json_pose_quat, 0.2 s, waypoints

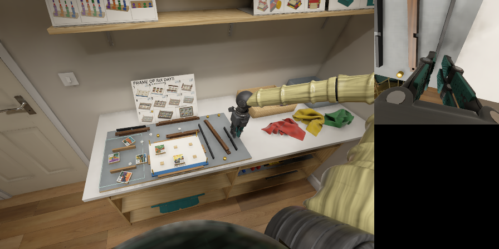R 600 -549 958, -1 0 -100, -18 -98 0, 15. Base. Head -24 44. Camera 127 -34 1650, 65 -29 -70, -41 -91 0
{"arm": {"position": [0.600, -0.549, 0.958], "rotation": [0.000, -0.996, 0.088, 0.003], "gripper": 0.015}, "base": [0.000, 0.000, 0.000], "head": [-0.418, 0.771]}

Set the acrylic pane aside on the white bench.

{"arm": {"position": [0.599, -0.549, 0.958], "rotation": [-0.001, -0.996, 0.088, 0.002]}, "base": [-0.022, 0.000, 0.000], "head": [-0.416, 0.771]}
